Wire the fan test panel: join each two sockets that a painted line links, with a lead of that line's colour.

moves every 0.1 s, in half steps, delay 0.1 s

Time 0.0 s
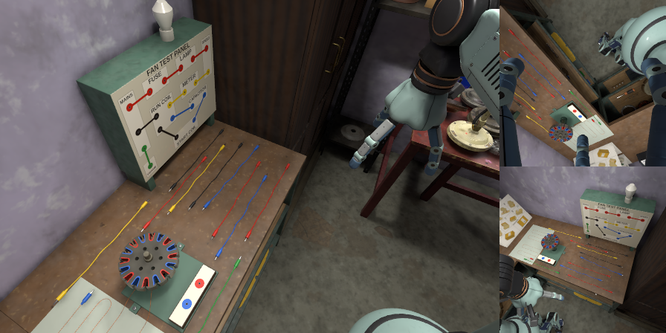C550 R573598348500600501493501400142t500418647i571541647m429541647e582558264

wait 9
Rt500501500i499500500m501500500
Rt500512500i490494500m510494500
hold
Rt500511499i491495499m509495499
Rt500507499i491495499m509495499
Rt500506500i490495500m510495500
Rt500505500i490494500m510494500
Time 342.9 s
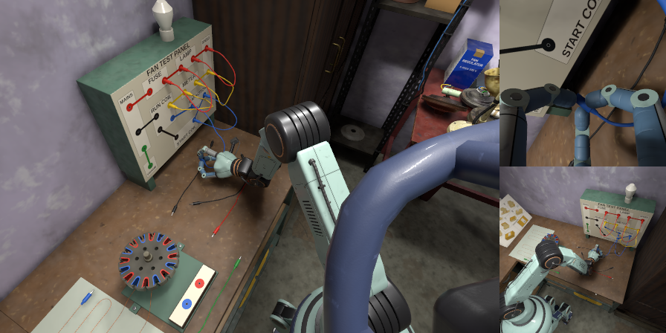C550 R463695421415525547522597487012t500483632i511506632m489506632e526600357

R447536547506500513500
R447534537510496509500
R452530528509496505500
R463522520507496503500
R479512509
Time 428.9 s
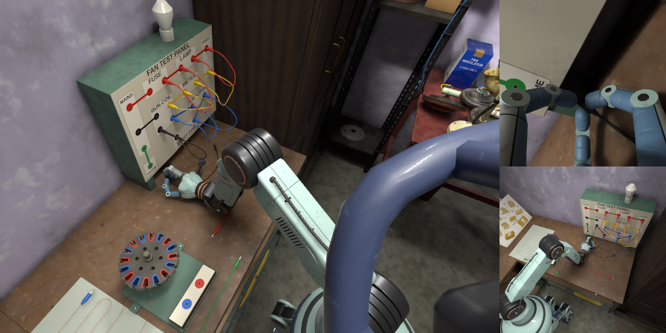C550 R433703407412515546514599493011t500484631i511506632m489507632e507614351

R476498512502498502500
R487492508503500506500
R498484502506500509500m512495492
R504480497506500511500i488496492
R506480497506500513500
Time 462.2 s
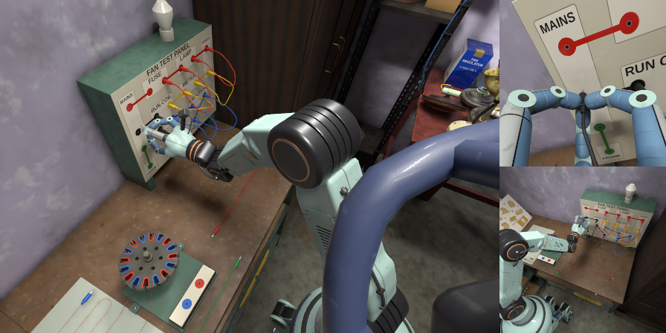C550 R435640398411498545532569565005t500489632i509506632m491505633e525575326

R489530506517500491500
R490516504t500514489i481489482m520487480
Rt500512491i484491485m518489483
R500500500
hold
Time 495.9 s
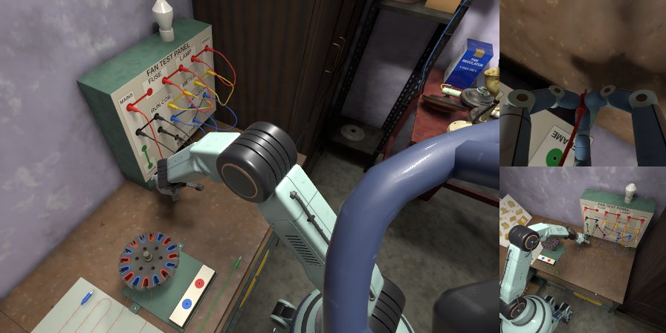C550 R441699396475584548435523427007t500489632i510505632m490506632e507588327

Rt500504498i494497495m506496496
hold
hold
R511476494500498502500t500505497m506495495
R526452486502492502500i493496494m507495495
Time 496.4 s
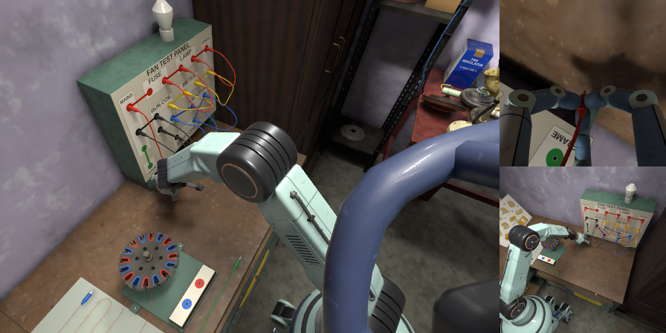C550 R442697396475584548436523427006t500489632i510505632m490506632e509586327

R545430476506476501500
R556422471512460498500
R562420468518448497500t500506496i492495493m508494494
R565424463522442498500i491495492m509494493
R563432465526442500500
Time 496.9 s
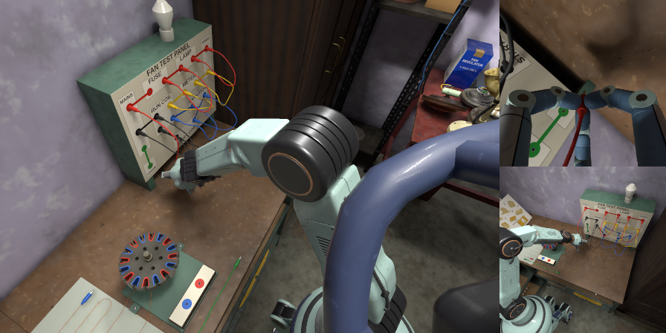C550 R457676388457577546468535412006t500489631i510505632m490506631e529568315

R556440471530448499500m509494494
R549440480536452500500
R547432490545450501500
R545426501551454500500
R538422510555458501500
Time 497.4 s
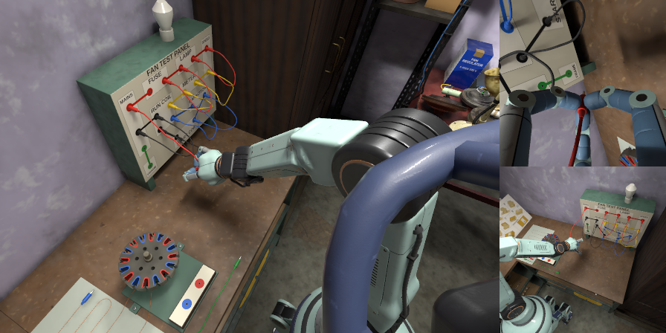C550 R470657383435560547507567426006t500489631i509505632m490506632e546560303

R528424520559464500500
R519426529561468500500
R503430540561472500500
R488432551563472502500
R472440561565474502500
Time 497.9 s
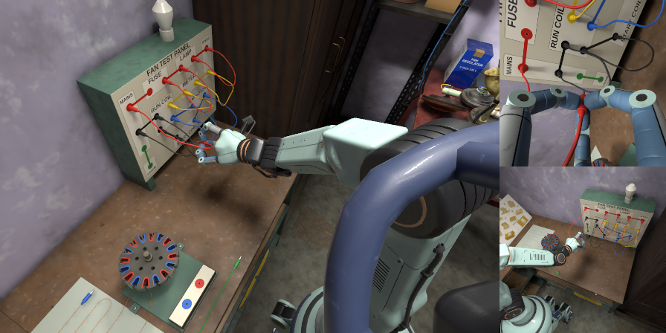C550 R473636392420531551522595478006t500489631i509505632m490506632e549559301

R457448570565474500500
R437454573555478503500
R421462572542482507500
R415474561528486508500
R417486550517488507500
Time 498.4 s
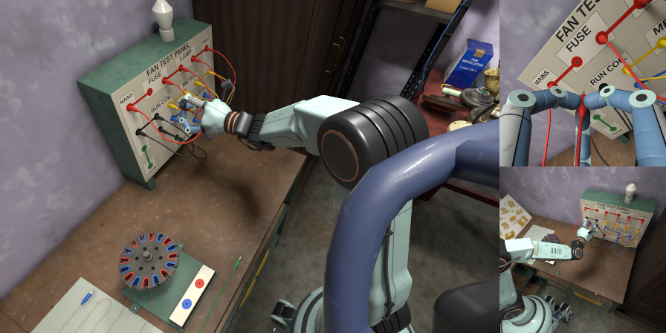C550 R455624410410506543519595526006t500489631i509505632m490506632e539567321

R427494538509492507500t500507496i490495493m510494493
R442500530505494505500
R464500518503496504500
R485502507
hold
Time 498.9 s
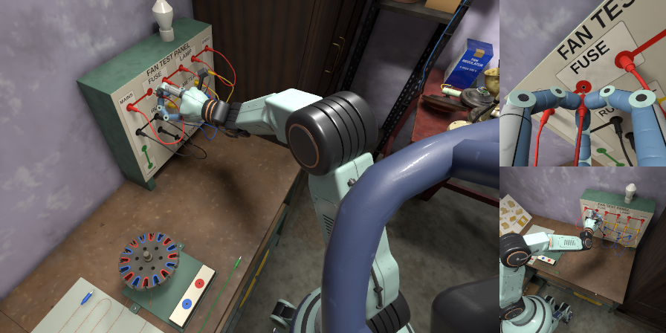C550 R442623417407501538514594532006t500490631i509505632m490506632e533573330

hold
hold
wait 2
R498498500502500500500
R494498503504500499500
R491500506
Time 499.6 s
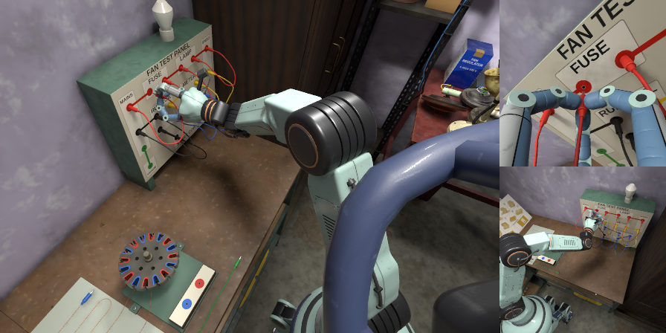C550 R442623416408500538514593533006t500490631i509505632m490506632e533573330

R489500506
R489500506
R489500506
hold
hold
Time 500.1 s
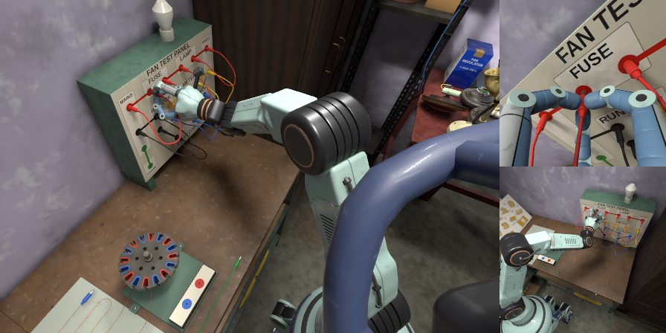C550 R439623418408500538514593534006t500490631i509505632m490506631e532575331

hold
hold
R492500503t500512492i484491487m516490487
R489500506t500517487i478488478m522487479
R485500509i478487477m523486478
R483500509t500517486
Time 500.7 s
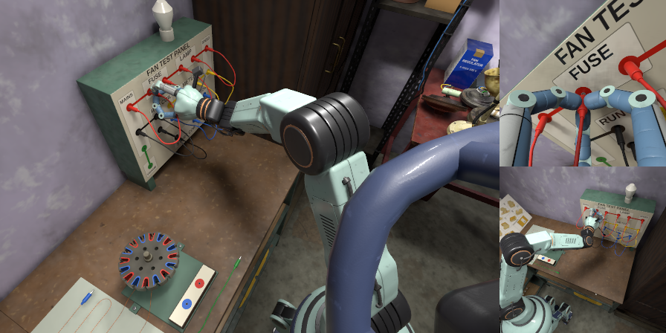C550 R439623418408500538514593534006t500490631i509505632m490506631e531575332

R483500509i477487477
R481500509
R477502510
R476502512
hold
